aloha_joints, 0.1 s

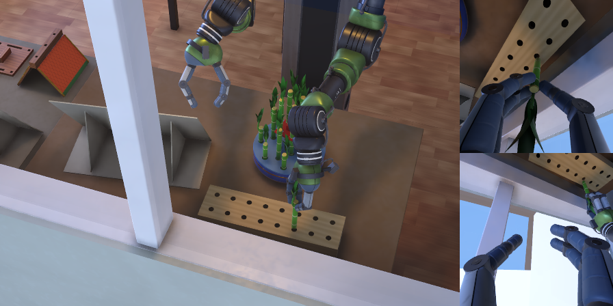R joints -20 20 115 -36 -86 -102, 658 -71 426, 59 28 -75, -52 85 -9, 41, tips 0 -29 146, 12 28 147, -12 28 147. L joints -5 24 76 -23 -66 -129, 692 189 190, 11 -14 -98, 77 64 0, 6, tips 0 12 145, 12 -10 147, -12 -13 146. Torso joints 732. Base. Camera 1700 464 1602, -59 -27 -76, -39 92 -2
[-0.089, 0.421, 1.331, -0.403, -1.149, -2.244, 0.05, 0.000, 0.012, 0.145, 0.012, -0.010, 0.147, -0.012, -0.013, 0.146, -0.349, 0.344, 2.015, -0.623, -1.492, -1.778, 0.32, 0.000, -0.029, 0.146, 0.012, 0.028, 0.147, -0.012, 0.028, 0.147, 0.732, 0.000, 0.000, 0.000]

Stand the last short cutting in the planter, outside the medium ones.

[-0.096, 0.369, 1.419, -0.420, -1.200, -2.219, 0.02, 0.000, 0.010, 0.145, 0.012, -0.008, 0.146, -0.012, -0.011, 0.146, -0.349, 0.344, 2.016, -0.623, -1.493, -1.778, 0.33, 0.000, -0.030, 0.146, 0.012, 0.029, 0.146, -0.012, 0.028, 0.147, 0.732, 0.000, 0.000, 0.000]
